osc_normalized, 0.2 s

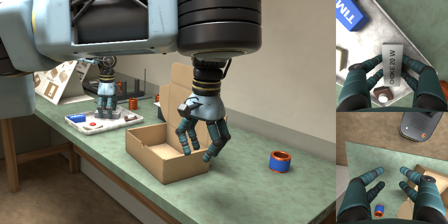R 438 -210 146, 0 0 -100, -34 94 0, 32, tips 19 -24 131, 19 24 131, -19 24 131, -19 -24 131. L 482 451 22, 0 0 -100, 61 79 0, 32, tips 19 25 131, 19 -24 131, -19 -24 131, -19 25 131. Base. Camera 12 -720 454, 52 79 -32, 84 -53 4

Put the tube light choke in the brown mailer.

[0.000, 0.000, 0.000, 0.000, 0.000, 0.000, 0.43, 0.000, 0.000, 0.000, 0.000, 0.000, 0.000, 0.000, 0.000, 0.000, 0.000, 0.000, 0.000, 0.001, 0.000, 0.063, 0.000, 0.000, 0.000, 0.69, 0.000, 0.000, 0.000, 0.000, 0.010, -0.007, 0.000, 0.011, -0.007, 0.000, -0.009, -0.004, 0.000, 0.000, 0.000]
